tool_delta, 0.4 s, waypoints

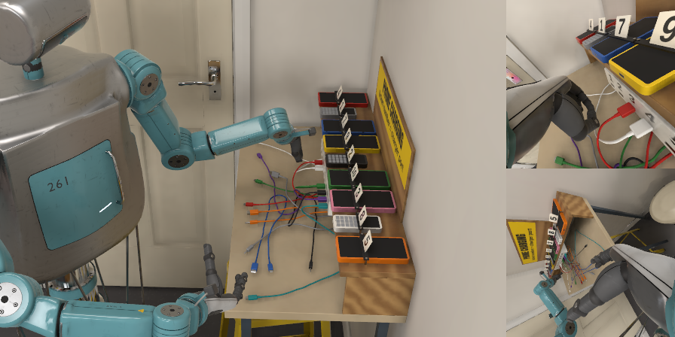R -53 871 932, 8 -21 98, 58 80 12, 96, tips 15 -12 123, 21 106 124, 4 106 125. L 147 997 1525, 31 95 -1, -3 0 -100, 0, tips 17 -39 106, 19 -51 107, 6 -44 67. Base. Camera 1072, 0 56 83, 100 0 0

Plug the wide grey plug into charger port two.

R500500500t500500500 L460488490495490521503t500507501i499489501m500500502 B500500500
